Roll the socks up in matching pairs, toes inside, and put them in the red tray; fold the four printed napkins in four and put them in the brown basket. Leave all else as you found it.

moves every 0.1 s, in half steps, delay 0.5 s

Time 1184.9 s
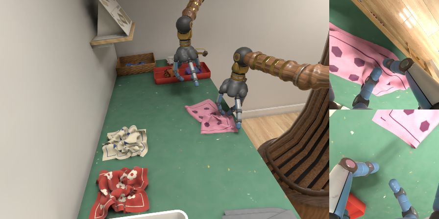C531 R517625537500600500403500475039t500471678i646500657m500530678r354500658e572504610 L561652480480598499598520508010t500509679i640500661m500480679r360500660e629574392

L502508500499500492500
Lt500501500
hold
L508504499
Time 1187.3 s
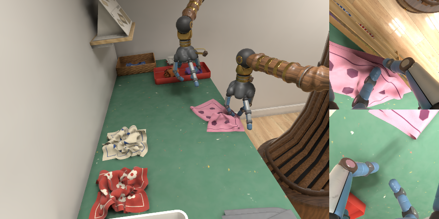C531 R517625537500600500403500475039t500471678i646500657m500530678r354500658e572504610 L574655481495600500600505508013t500510679i640500661m500477680r360500660e633576393

Lm501493503
hold
hold
hold
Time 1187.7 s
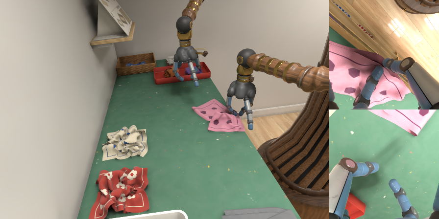C531 R517625537500600500403500475039t500471678i646500657m500530678r354500658e572504610 L575655481495600499600505508003t500510679i640500661m499488676r360500660e633576393

hold
Lm500497501
L502498500
L504492500
L506486500m500498501
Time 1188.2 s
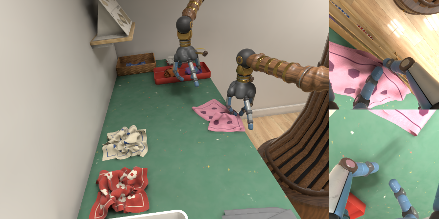C531 R517625537500600500403500475039t500471678i646500657m500530678r354500658e572504610 L575655481496600499600504508007t500510679i640500661m500483677r360500660e633576393

L506486500
L504488500
hold
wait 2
Lm500493500
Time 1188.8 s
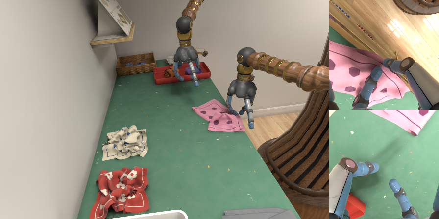C531 R517625537500600500403500475039t500471678i646500657m500530678r354500658e572504610 L576653481496600499600504508010t500510679i640500661m500481678r360500660e633576392

hold
Lm500493500
Lm500493500
Lm500493499
L502498500m500493499
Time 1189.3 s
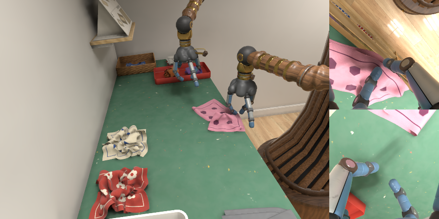C531 R517625537500600500403500475039t500471678i646500657m500530678r354500658e572504610 L576652481496600499600504508011t500510679i640500661m500479678r360500660e633576392

Lm500491500
Lm500489501
Lm500489502
Lm500493501
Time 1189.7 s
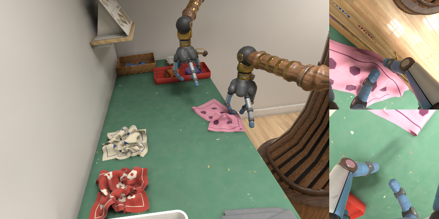C531 R517625537500600500403500475039t500471678i646500657m500530678r354500658e572504610 L576653481496600499600504508020t500510679i640500661m500471678r360500660e633576392

hold
hold
L505498510499500512500m500499500
L507496522500500524500
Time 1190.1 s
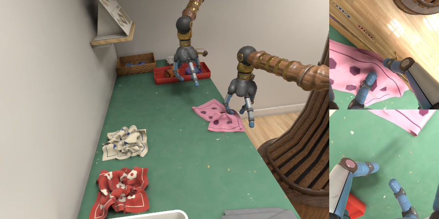C531 R517625537500600500403500475039t500471678i646500657m500530678r354500658e572504610 L576652481496600499600504508031t500510679i640500661m500459678r360500660e633576392

L508494526498500526500e506504500
L508492524498500526500e502502502
L508494524498500528500
L508496524498500528500
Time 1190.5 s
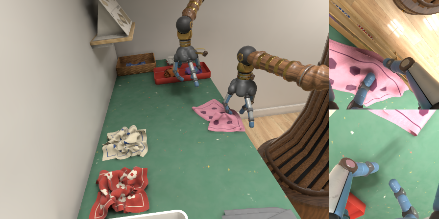C531 R517625537500600500403500475039t500471678i646500657m500530678r354500658e572504610 L576652482493600499599507508035t500510679i640500661m500456679r360500660e633576392

L506500526498500528500
L504508528498500528500
L504510530498500528500
L504510530498500528500
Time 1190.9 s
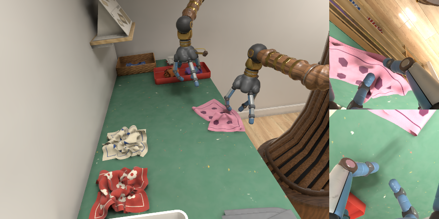C531 R517625537500600500403500475039t500471678i646500657m500530678r354500658e572504610 L576651487472596498596528508035t500510679i640500661m500455679r360500660e635577393

L504512528498500530500
L504512528498500530500
L506512528498500528500
L504512526498500526500
